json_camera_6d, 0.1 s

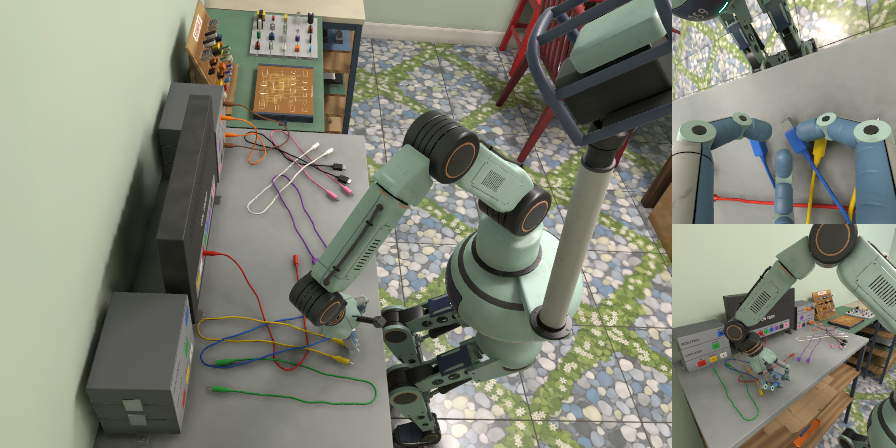R 31 222 1305, 26 34 90, -65 75 -10, 27, tips 0 -21 133, 19 11 133, -19 11 133. Base. Camera 1123, 9 -68 -73
{"arm": {"position": [0.031, 0.222, 1.305], "rotation": [0.714, 0.558, -0.423, -0.648, 0.755, -0.099], "gripper": 0.027, "thumb": [0.000, -0.021, 0.133], "index": [0.019, 0.011, 0.133], "middle": [-0.019, 0.011, 0.133]}, "base": [0.000, 0.000, 0.000]}

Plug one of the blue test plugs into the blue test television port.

{"arm": {"position": [0.033, 0.229, 1.317], "rotation": [0.720, 0.554, -0.418, -0.643, 0.759, -0.102], "gripper": 0.027, "thumb": [0.000, -0.021, 0.133], "index": [0.019, 0.011, 0.133], "middle": [-0.018, 0.011, 0.133]}, "base": [0.000, 0.000, 0.000]}
